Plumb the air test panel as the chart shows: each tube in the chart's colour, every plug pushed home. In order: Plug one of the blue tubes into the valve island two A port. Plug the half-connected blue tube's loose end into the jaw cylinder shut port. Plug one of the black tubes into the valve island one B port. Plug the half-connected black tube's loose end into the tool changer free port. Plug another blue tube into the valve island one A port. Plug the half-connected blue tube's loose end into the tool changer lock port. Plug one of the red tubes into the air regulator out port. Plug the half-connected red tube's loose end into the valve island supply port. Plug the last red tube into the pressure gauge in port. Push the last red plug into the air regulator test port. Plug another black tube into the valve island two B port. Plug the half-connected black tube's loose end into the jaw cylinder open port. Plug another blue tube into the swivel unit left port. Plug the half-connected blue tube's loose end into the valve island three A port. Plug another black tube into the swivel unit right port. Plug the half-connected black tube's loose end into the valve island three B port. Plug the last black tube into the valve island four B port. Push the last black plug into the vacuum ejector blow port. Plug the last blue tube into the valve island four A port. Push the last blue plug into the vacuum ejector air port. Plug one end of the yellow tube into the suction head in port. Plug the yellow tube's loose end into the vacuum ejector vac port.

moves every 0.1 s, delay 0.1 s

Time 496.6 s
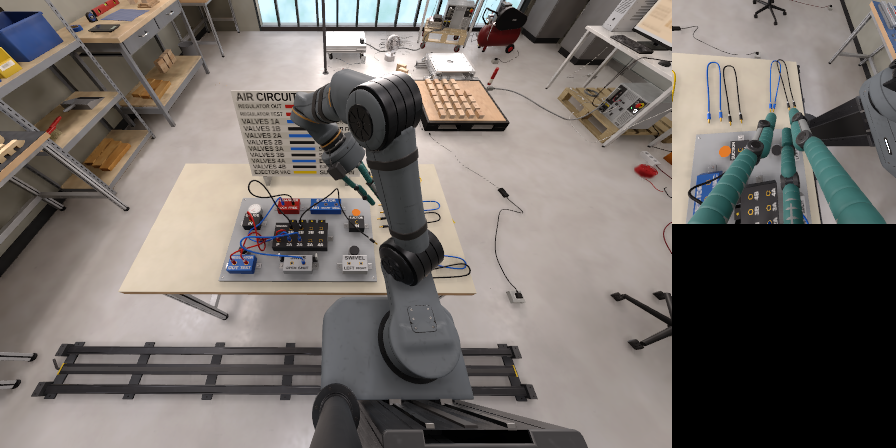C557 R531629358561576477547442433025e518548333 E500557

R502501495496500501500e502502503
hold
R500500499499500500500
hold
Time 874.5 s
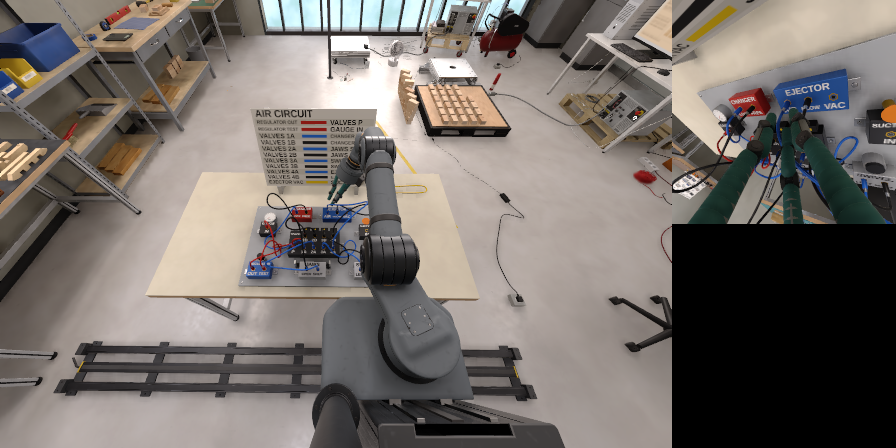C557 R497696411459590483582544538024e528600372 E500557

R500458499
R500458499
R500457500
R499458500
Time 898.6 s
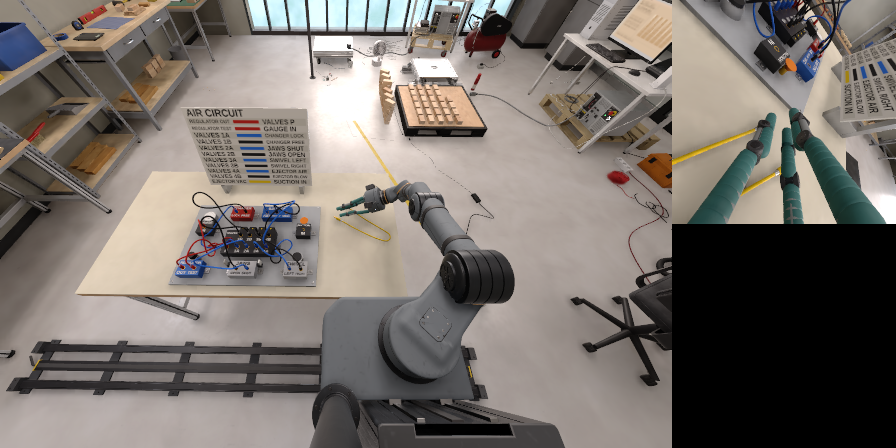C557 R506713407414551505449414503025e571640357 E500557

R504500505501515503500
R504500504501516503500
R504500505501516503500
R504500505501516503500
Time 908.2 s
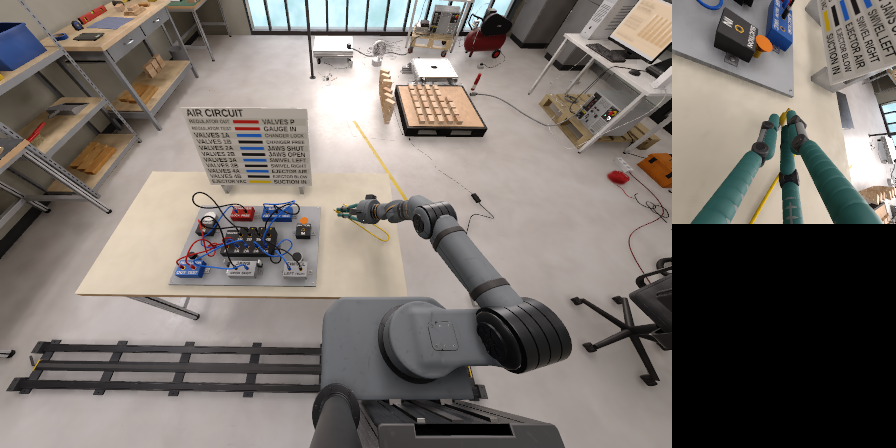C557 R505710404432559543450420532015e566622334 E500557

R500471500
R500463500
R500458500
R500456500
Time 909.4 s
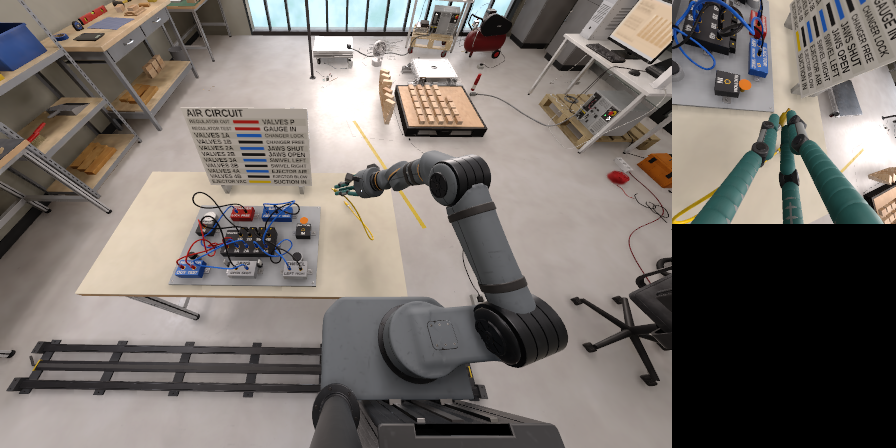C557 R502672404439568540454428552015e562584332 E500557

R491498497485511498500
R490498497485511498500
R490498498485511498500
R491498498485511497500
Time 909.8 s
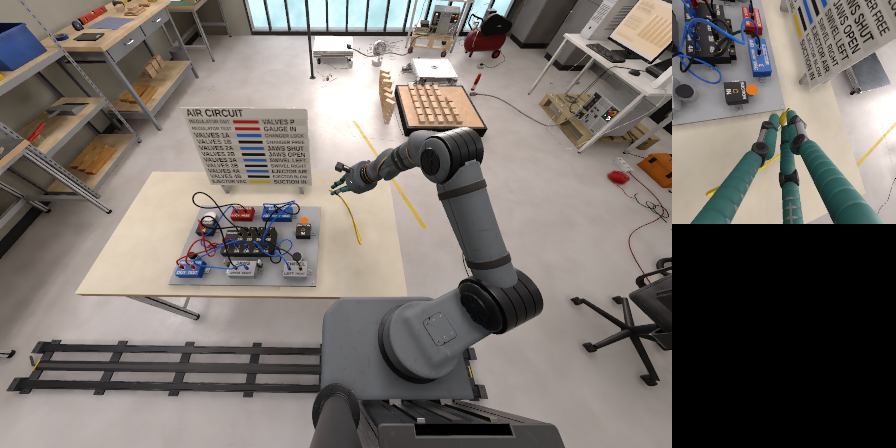C557 R499671402447578533462443573015e555573338 E500557

R491498497485512497500
R491499497485512497500
R491499496485511497500
R491499497485511497500
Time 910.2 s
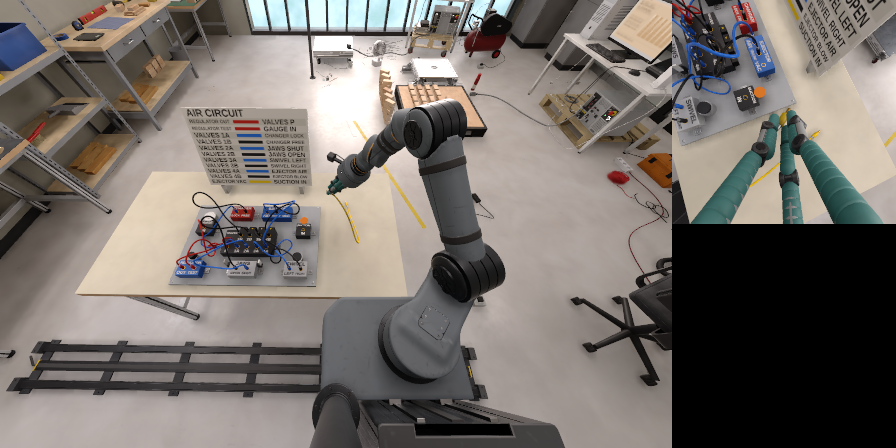C557 R495670401455586524475462589015e546564346 E500557

R491499497485511497500
R491500496485511498500
R490501496486511498500
R488502495486512497500
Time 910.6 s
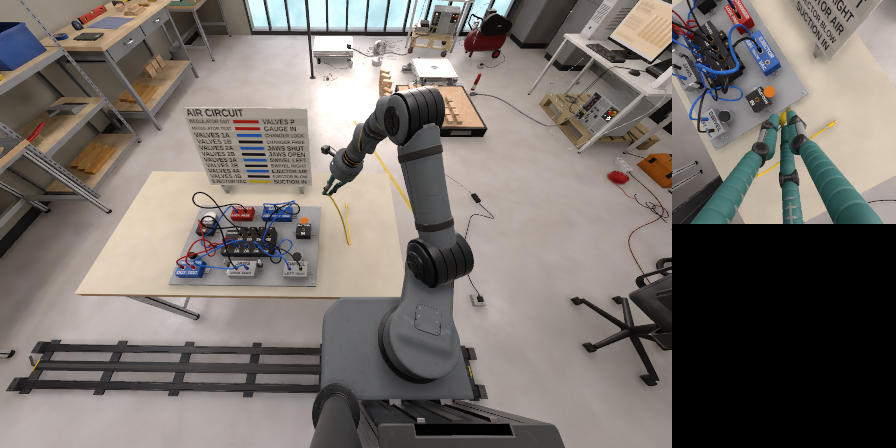C557 R491670399461591509491486599015e535562352 E500557

R486502494485512497500
R485502494485511498500
R485503493486511498500
R485503493486511498500
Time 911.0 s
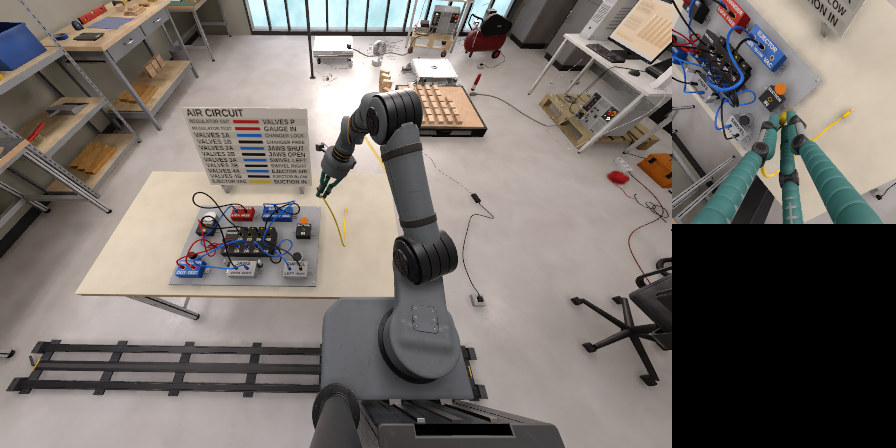C557 R484671397465593495509509599015e527566356 E500557

R485503493485511498500
R485504493485511498500
R485504493486511498500
R484504492486511499500
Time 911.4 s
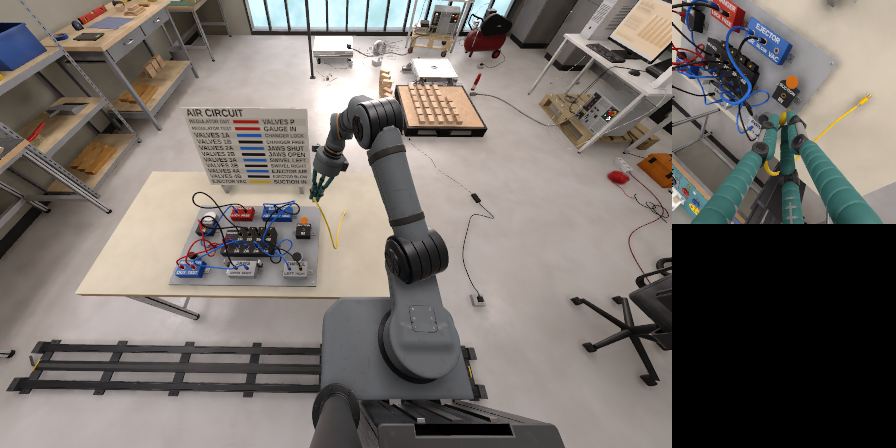C557 R478672393466592480526529592015e521573361 E500557

R484503492486511499500
R485504493486512498500
R486504493486511498500
R485504492486511499500
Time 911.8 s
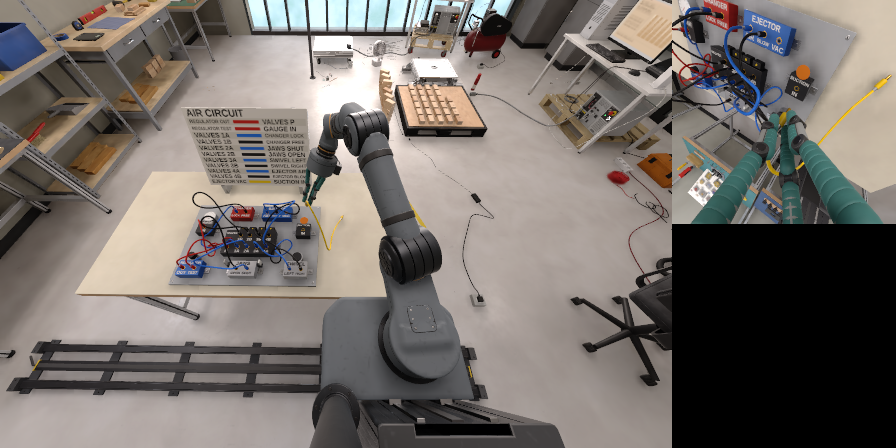C557 R471674390464587467541547578015e517582366 E500557

R486506492486511499500
R488512493488509499500
R490519495491507499500
R494528497495504500500
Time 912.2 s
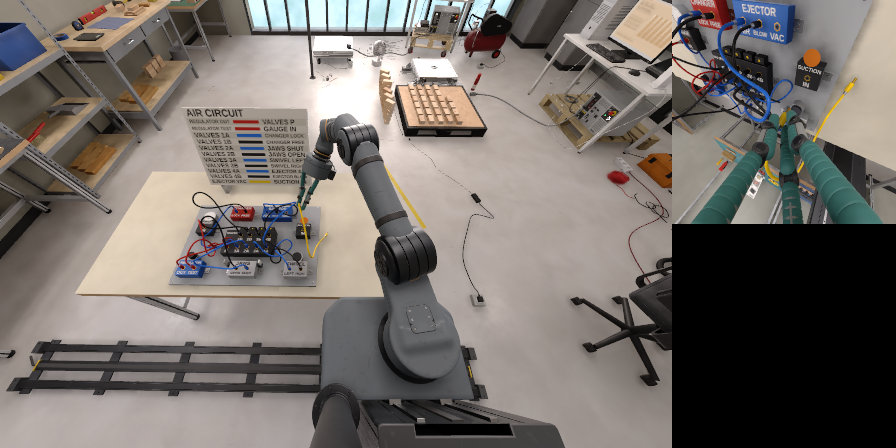C557 R466678387461582457551558563015e514591369 E500557

R497535499498502500500
R498538500
R499536501500501500500
R500531501
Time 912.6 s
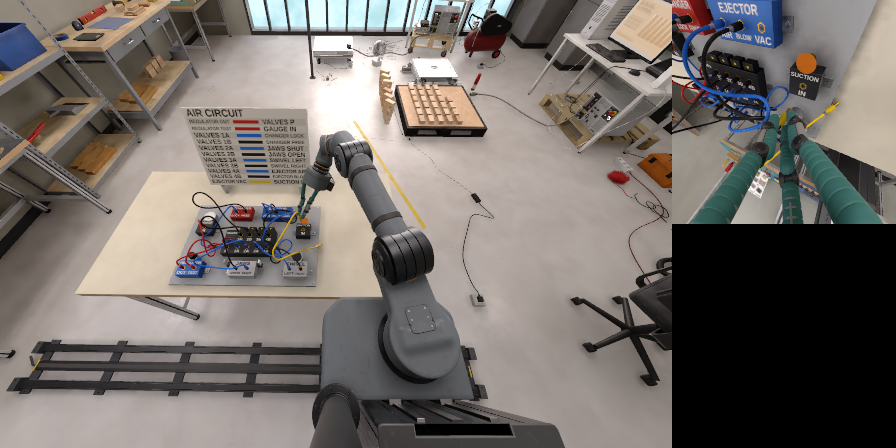C557 R465693387460580455553560560015e512604371 E500557

R500525501
R500517501
R500511500
hold
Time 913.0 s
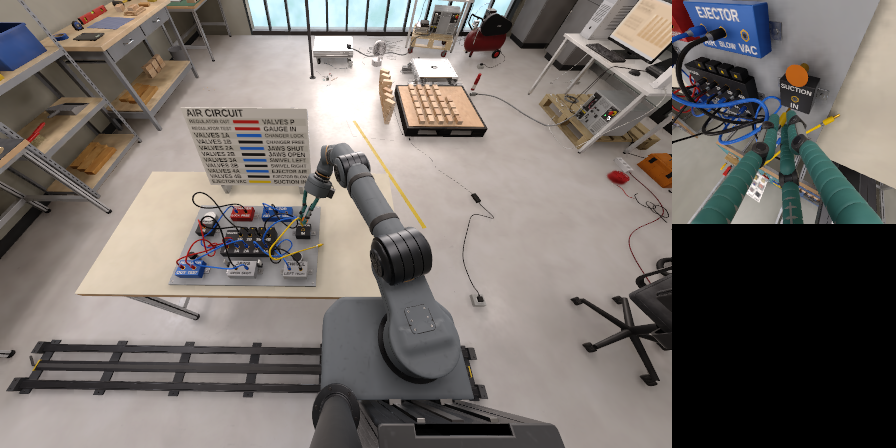C557 R465703387460580455553560559015e512615371 E500557

R499501500
hold
hold
R500500500
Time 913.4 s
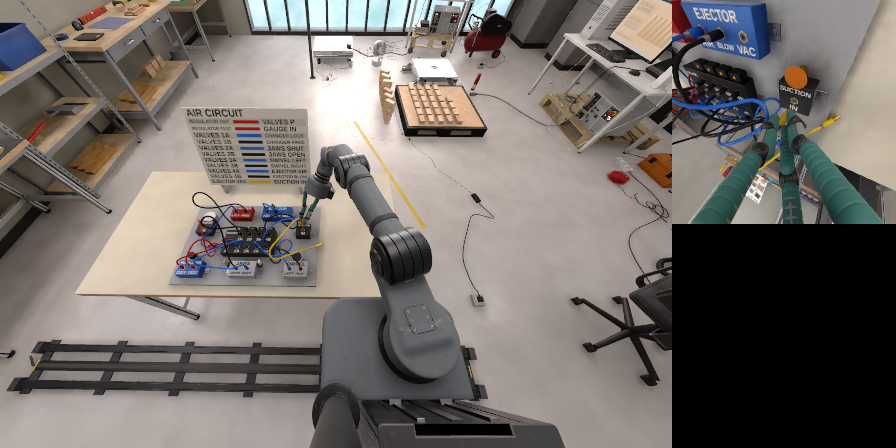C557 R465703387460580456554560559015e512615371 E500557

hold
hold
hold
R500502501
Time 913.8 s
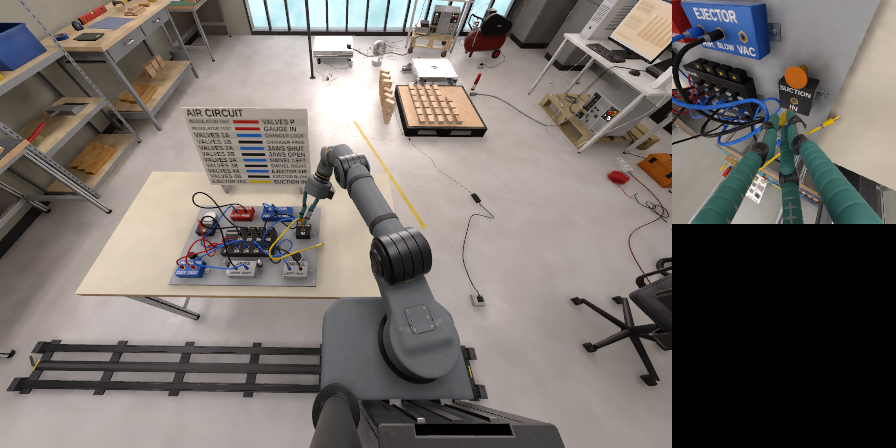C557 R465703387460580456553560559015e512615371 E500557

R501505502
R501509502
R500511501
R499510499499501501500
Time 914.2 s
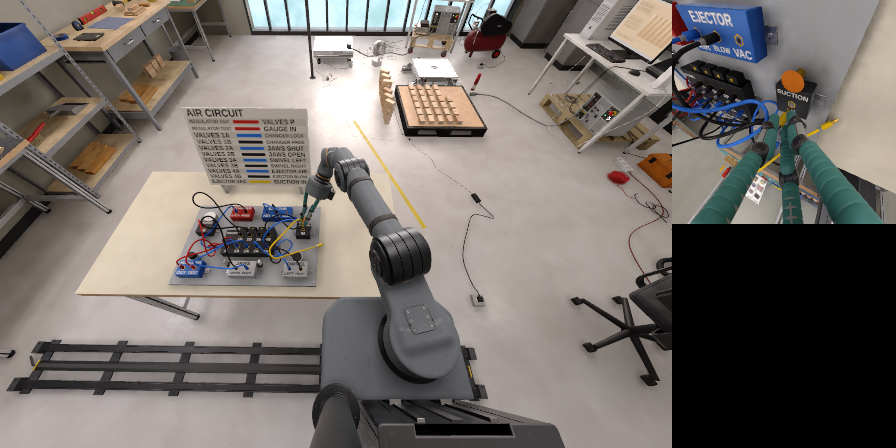C557 R465706387460580455553560559015e512620371 E500557

R498507498
R499506499
R499506499
R500505500
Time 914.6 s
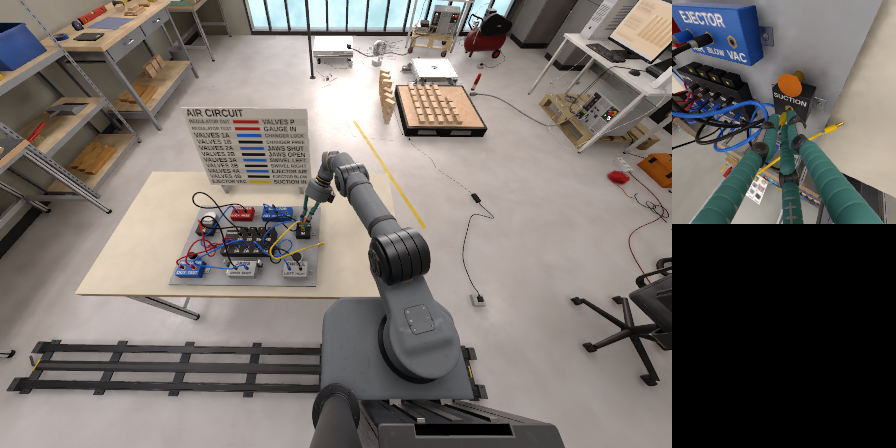C557 R465709387459579455553561558015e512623370 E500557

hold
hold
hold
hold
R500503501501500499500
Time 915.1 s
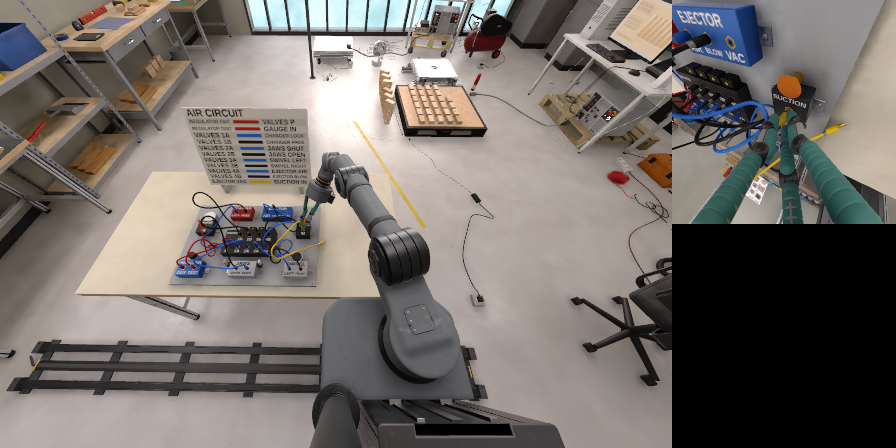C557 R465710387458579455553561558015e513625370 E500557

hold
R500503501503500497500
R500504501506500494500
R500503501509499491500
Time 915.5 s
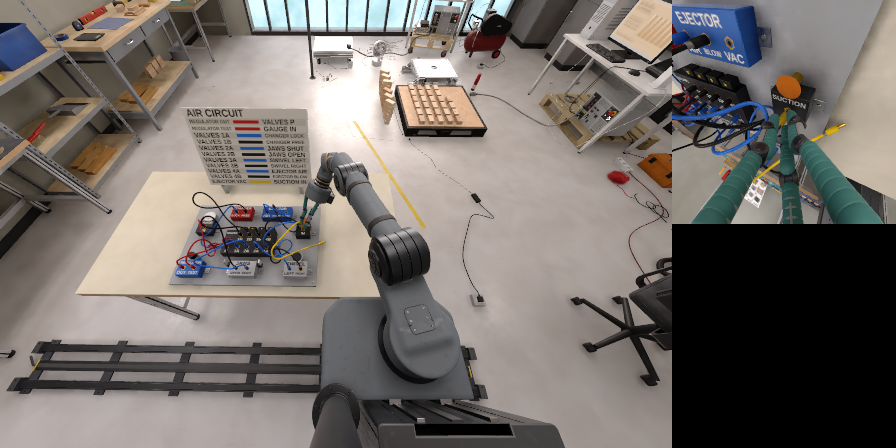C557 R465710387460581457555558560015e512622370 E500557

R501500501511499490500
R500500501508500493500
R501501501503500497500
R501504501499500500500
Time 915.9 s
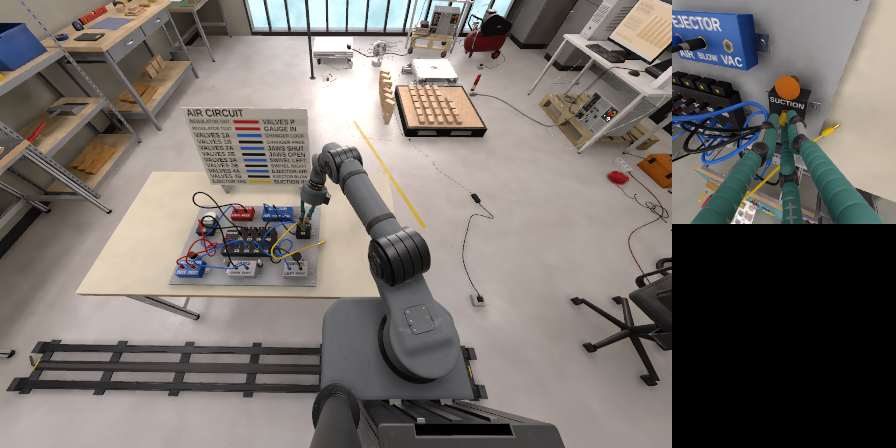C557 R465710387469590468560544566015e506607370 E500557

R502506501498500502500
R502509500
R502511499
R501512498
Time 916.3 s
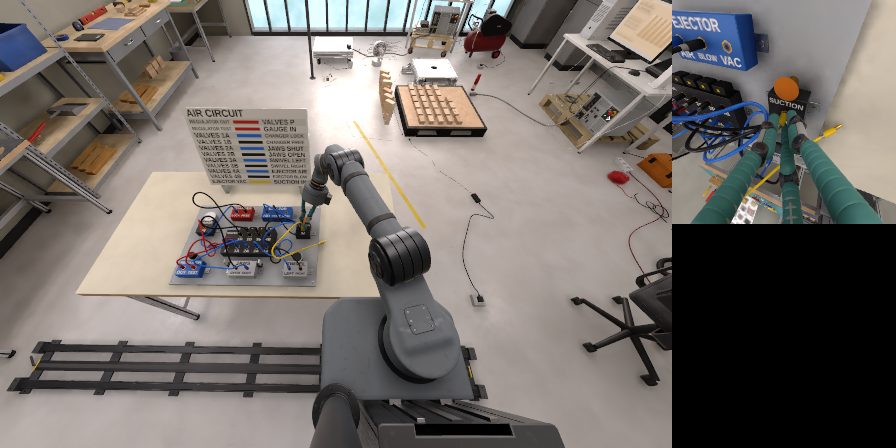C557 R465711387467588466559548565015e507610370 E500557

R501510498
R501509499500499498500
hold
hold
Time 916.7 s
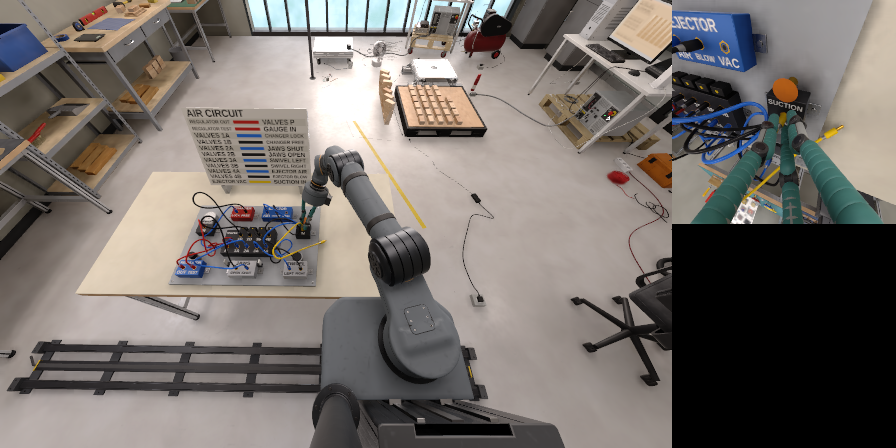C557 R465712387467588465559548565015e507611370 E500557

hold
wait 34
R501505499
R500501500501499498510
R500500500500500499509
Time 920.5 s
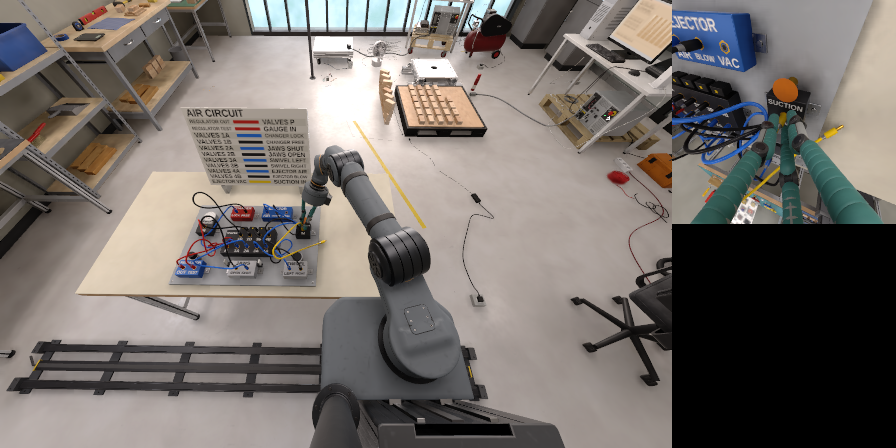C557 R465712387467588466559548565016e507611370 E500557

R500500499500500499500
hold
hold
R500499501
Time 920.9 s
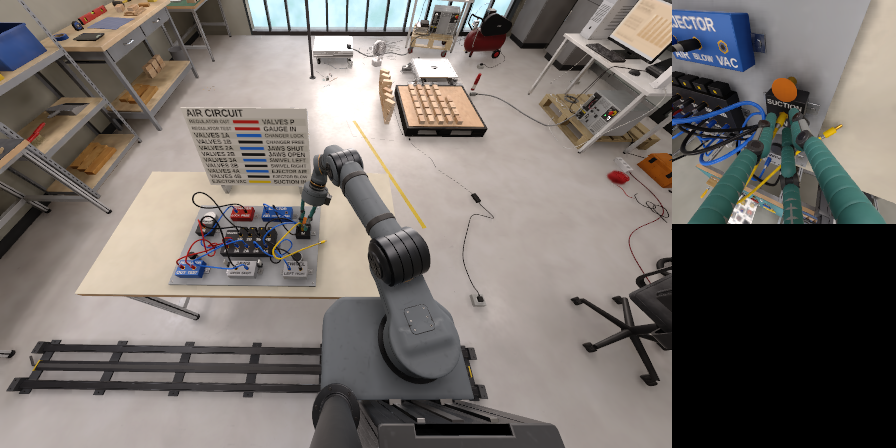C557 R465712387468588466560547565025e507610369 E500557

R501496502
R503492504
R505487505
R506481506
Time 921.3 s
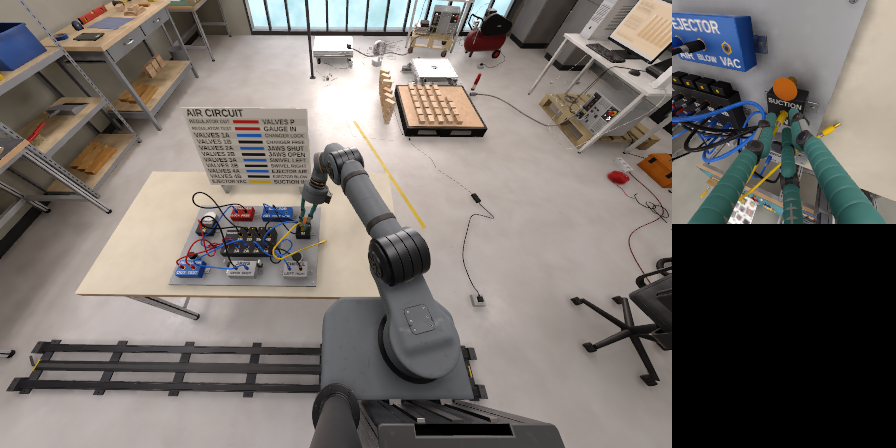C557 R466710388469589466560546565025e507609370 E500557

R506475506
R505468505
R504464504
R502461502
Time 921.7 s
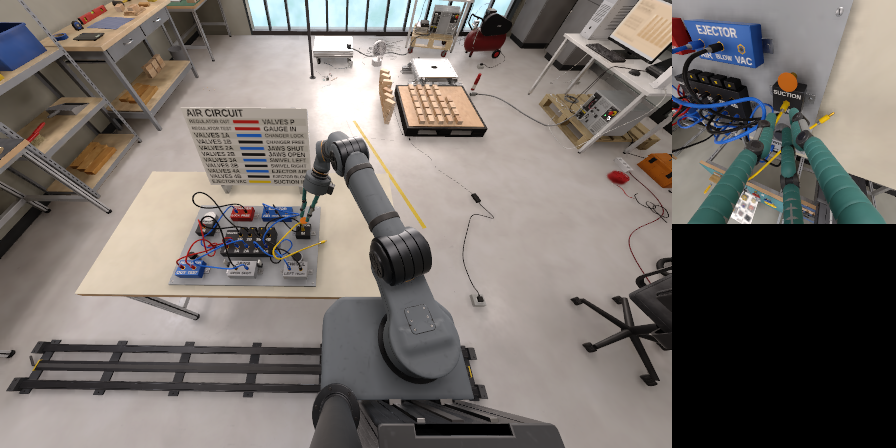C557 R468697390468589466560546565025e510601370 E500557

R501459500
R500458500e507477494
R500458500
R500458500
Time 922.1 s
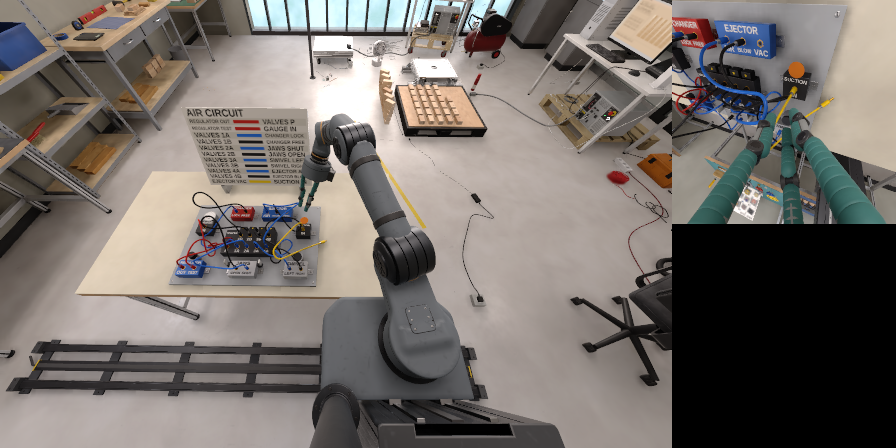C557 R469679391469589466560546566025e512589367 E500557

R499458499
R499458499
R500460499
R501465500
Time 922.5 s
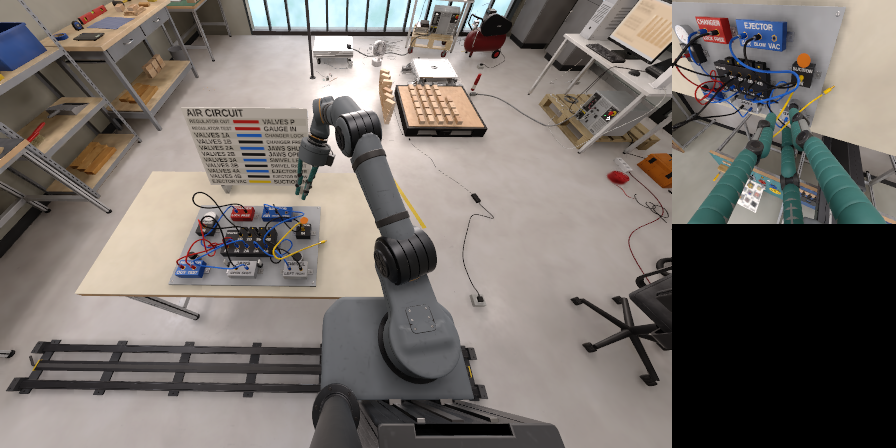C557 R469661391468589466560546566025e514579364 E500557

R500471500
R499479500
R499488499
R500495499
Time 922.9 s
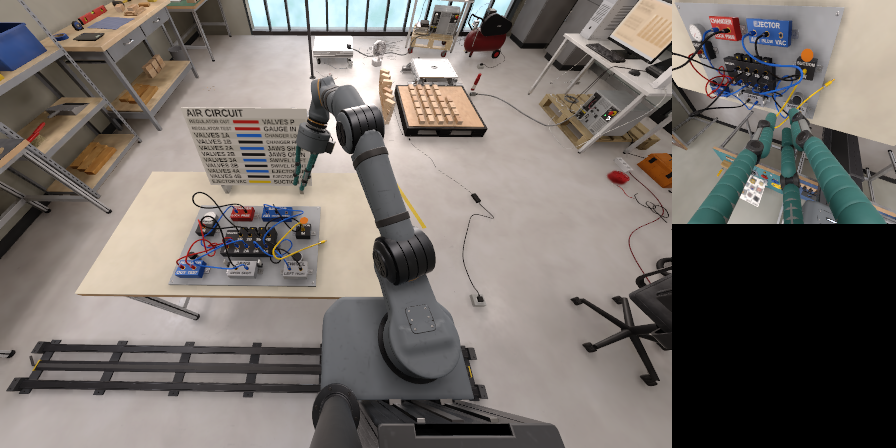C557 R469649391468589466560546565025e514575362 E500557

R500499500
hold
hold
R500500500
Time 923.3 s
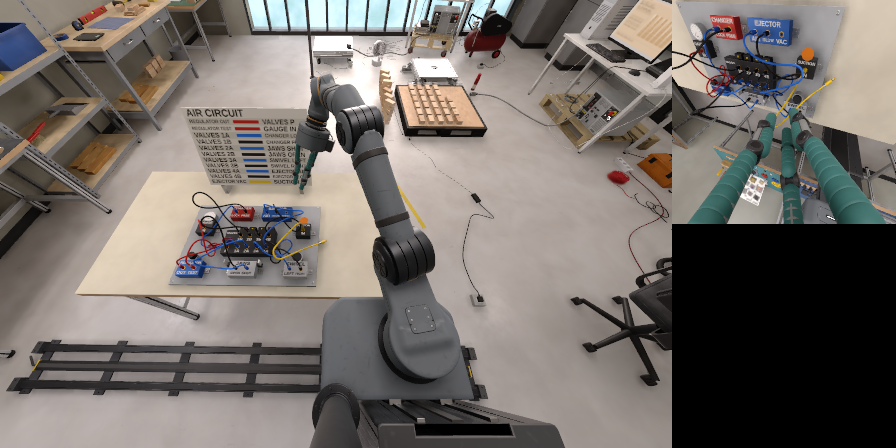C557 R469648391469589466560547565025e514575362 E500557

B500504500
B500510500
B500518500
R497501500500500500500 B500526500
B500533500
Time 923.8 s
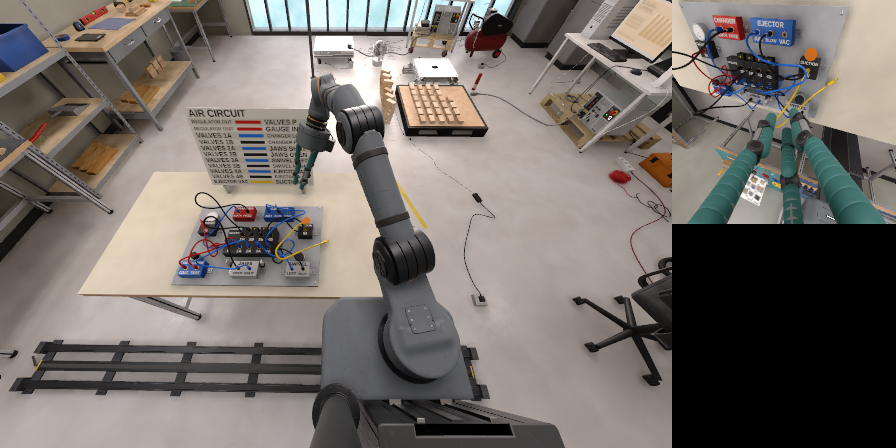C557 R468648391468588466560547565025e513576362 E500557

B501539500
B501544501
B500550501
R499500499 B501556500
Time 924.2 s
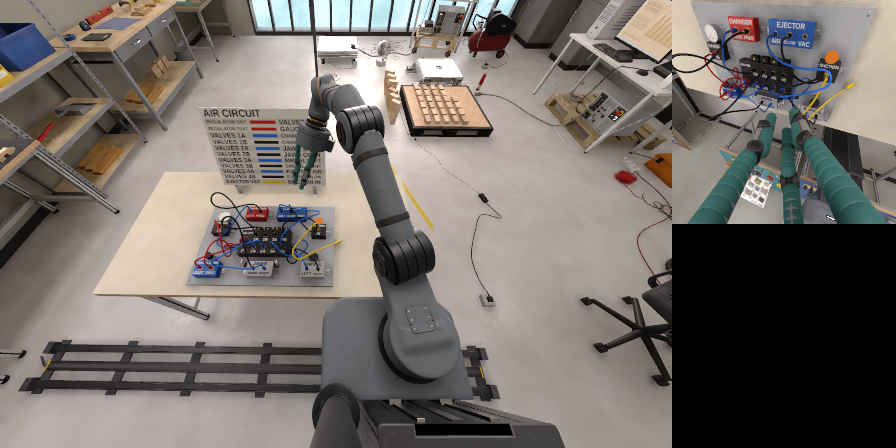C557 R468648391468588466559547565025e513576362 E500557

B501560500
B501563500
B502566500
B501570500
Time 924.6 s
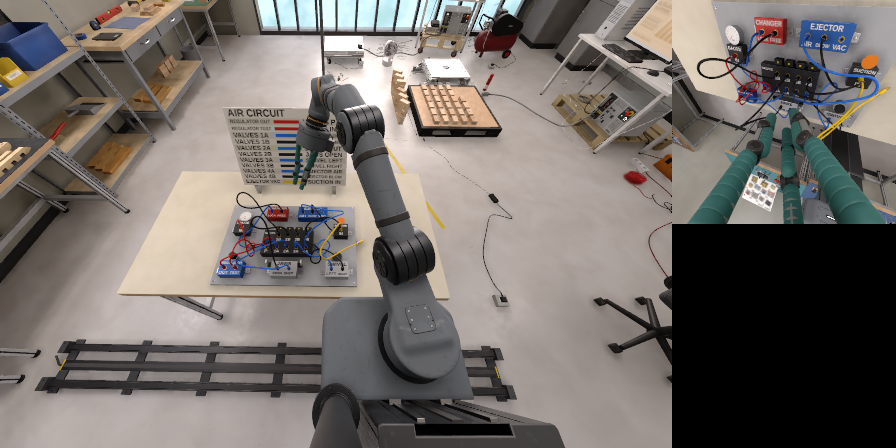C557 R469648391468588466560547565025e514575362 E500557

B500571501
B501571501
B502571501
B502571500
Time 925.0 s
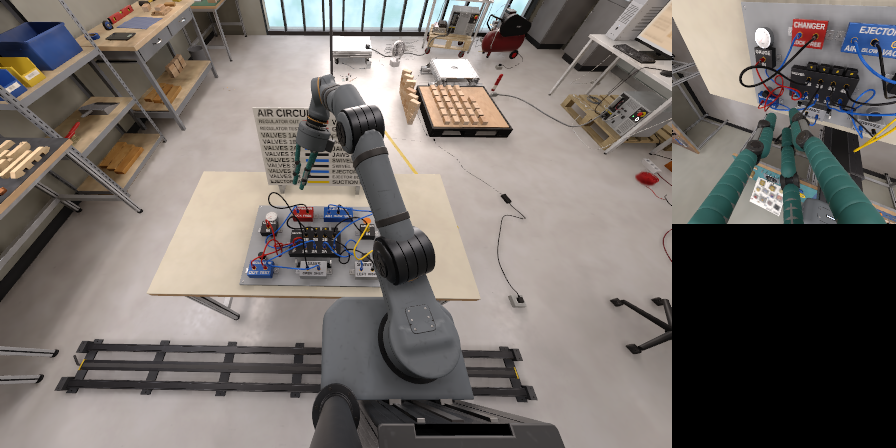C557 R469648391468588466560547565025e514575362 E500557

B501569500
B501567500
B501563500
B501560500
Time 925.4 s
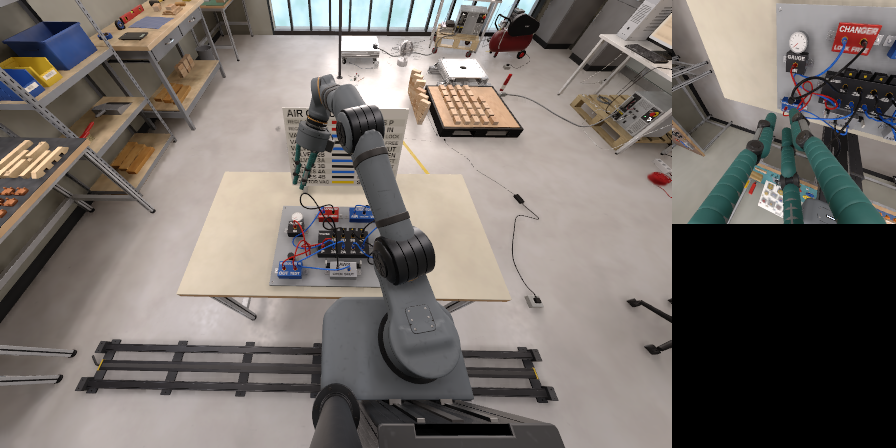C557 R469648391468588466560547565025e514575362 E500557

B501556501
B501551501
B501545500
B501539500
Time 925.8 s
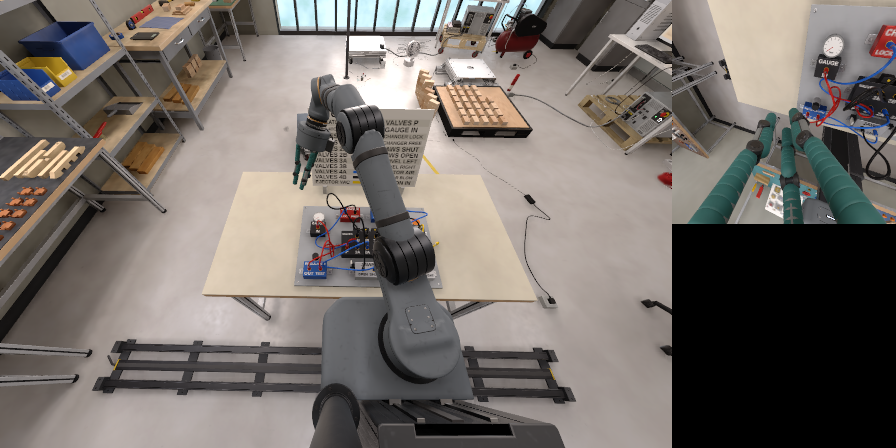C557 R469648391468588466560547565025e514575362 E500557

B501532500
B500525500
B500518500
B500511500
